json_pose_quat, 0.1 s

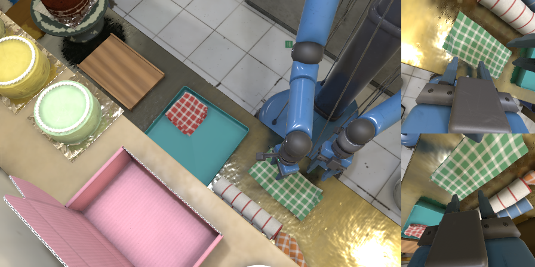R 534 43 925, 15 -1 -99, 54 84 7, 45. L 448 147 917, 53 -3 -85, 26 -95 19, 47. Base. Camera 863 78 2078, -20 -26 -94, -69 73 -5
{"right": {"position": [0.534, 0.043, 0.925], "rotation": [0.072, 0.284, 0.956, 0.018], "gripper": 0.045}, "left": {"position": [0.448, 0.147, 0.917], "rotation": [0.058, 0.949, 0.153, 0.271], "gripper": 0.047}, "base": [0.000, 0.000, 0.000]}

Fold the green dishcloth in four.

{"right": {"position": [0.541, 0.054, 0.920], "rotation": [0.068, 0.227, 0.971, 0.013], "gripper": 0.048}, "left": {"position": [0.449, 0.138, 0.911], "rotation": [0.049, 0.954, 0.114, 0.273], "gripper": 0.049}}
